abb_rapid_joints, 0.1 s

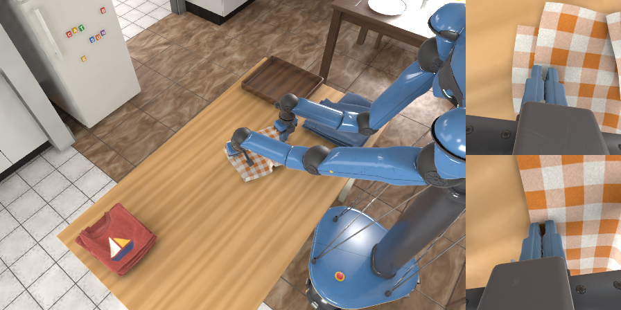R joints -3 12 92 0 -103 -139, 509 -196 15, 1 0 -100, 63 78 1, 6. L joints -19 46 32 14 -60 -37, 692 -45 19, 24 -30 -92, -78 -62 0, 6. Torso joints 703. Base. Camera 396 805 1213, 20 -56 -80, -95 -31 -2
T_ROB_R: MoveAbsJ [-2.6,11.8,91.6,-0.1,-102.9,-138.7], vmax, fine, tool0;
T_ROB_R: g_MoveTo 6.4;
T_ROB_L: MoveAbsJ [-19.2,46.5,32.0,13.6,-60.0,-37.4], vmax, fine, tool0;
T_ROB_L: g_MoveTo 6.2;
Set_torso [703.3];
Set_base [0.0,0.0,0.0];

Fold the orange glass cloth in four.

T_ROB_R: MoveAbsJ [-2.5,10.3,92.9,-0.2,-103.2,-137.0], vmax, fine, tool0;
T_ROB_R: g_MoveTo 8.2;
T_ROB_L: MoveAbsJ [-18.4,47.1,30.1,13.9,-58.9,-38.2], vmax, fine, tool0;
T_ROB_L: g_MoveTo 8.1;
Set_base [-0.1,0.0,0.0];
